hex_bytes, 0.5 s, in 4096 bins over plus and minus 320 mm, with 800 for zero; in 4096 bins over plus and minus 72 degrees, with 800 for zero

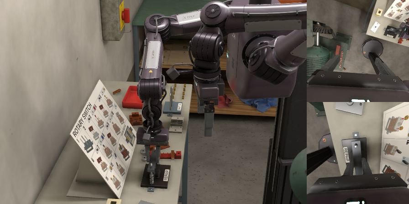R -20 984 1394, 0 100 0, -99 0 13, 24. L 124 622 1055, 0 100 0, -6 0 100, 110. Base. Camera 1068, -1 47 88, 100 2 0

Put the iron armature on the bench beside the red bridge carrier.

7A97E86DC7FE7FF8F5DB7800800800800800800000800800800
